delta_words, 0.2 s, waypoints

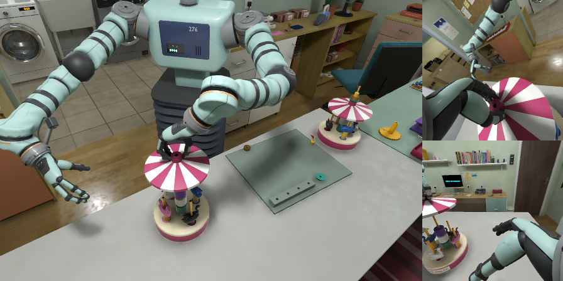R -312 511 420, 68 70 23, 30 2 -95, 81, tips 13 -10 103, 18 89 104, 3 90 105. L -75 436 448, 0 100 0, 100 0 2, 21, tips 14 -22 104, 20 -56 105, 5 -56 105. Base. Camera 711, 2 65 76, 100 -2 0

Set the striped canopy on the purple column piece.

R right 0t500500500i500500500m500500500 L left 1 down 4 tipnear 1 ccw 1 close 15t500493499i499504499m500503499 B500500500
